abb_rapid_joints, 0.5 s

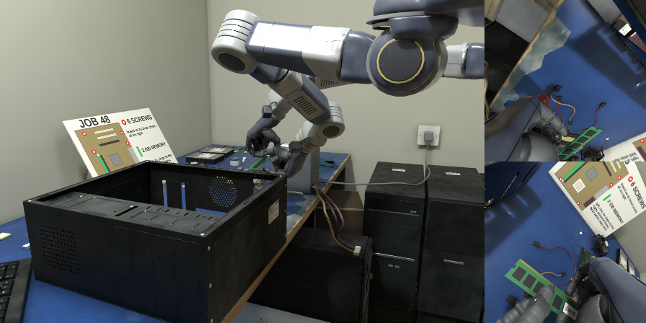R joints -8 90 -100 59 64 -70 44, 576 91 159, -1 -31 -95, 90 41 -14, 14, tips 17 26 107, 18 66 108, 6 44 66, -10 42 59, -22 40 53. L joints 21 96 -125 108 30 -69 -45, 541 124 157, 96 25 -9, 3 24 97, 16, tips 15 -25 124, 15 -69 126, 6 -43 75, -10 -40 66, -21 -39 59. Torso joints 659. Base. Camera -265 775 411, 79 -56 -24, -58 -81 -2
T_ROB_R: MoveAbsJ [-8.4,90.3,-100.3,58.8,64.0,-70.3,43.8], vmax, fine, tool0;
T_ROB_R: g_MoveTo 13.5;
T_ROB_R: Set_thumb [17.3,26.4,106.7];
T_ROB_R: Set_index [17.8,66.1,107.6];
T_ROB_R: Set_middle [6.1,43.8,66.3];
T_ROB_R: Set_ring [-10.5,41.6,58.7];
T_ROB_R: Set_little [-21.9,40.4,53.3];
T_ROB_L: MoveAbsJ [21.3,95.7,-124.8,108.1,30.1,-68.5,-44.6], vmax, fine, tool0;
T_ROB_L: g_MoveTo 16.0;
T_ROB_L: Set_thumb [15.1,-25.1,124.1];
T_ROB_L: Set_index [15.3,-68.7,125.5];
T_ROB_L: Set_middle [6.2,-43.5,74.6];
T_ROB_L: Set_ring [-9.7,-40.1,66.5];
T_ROB_L: Set_little [-21.0,-39.1,59.3];
Set_torso [658.9];
Set_base [0.0,0.0,0.0];

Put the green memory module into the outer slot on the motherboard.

T_ROB_R: g_MoveTo 0.0;
T_ROB_R: Set_thumb [17.1,28.8,105.6];
T_ROB_R: Set_index [18.5,61.2,105.7];
T_ROB_R: Set_middle [6.1,43.8,66.2];
T_ROB_R: Set_ring [-10.6,41.7,58.5];
T_ROB_R: Set_little [-21.3,40.6,53.9];
T_ROB_L: g_MoveTo 4.8;
T_ROB_L: Set_thumb [15.2,-31.2,124.1];
T_ROB_L: Set_index [16.4,-58.1,125.6];
T_ROB_L: Set_middle [5.9,-43.0,74.3];
T_ROB_L: Set_ring [-9.8,-40.3,65.8];
T_ROB_L: Set_little [-20.7,-39.1,59.2];
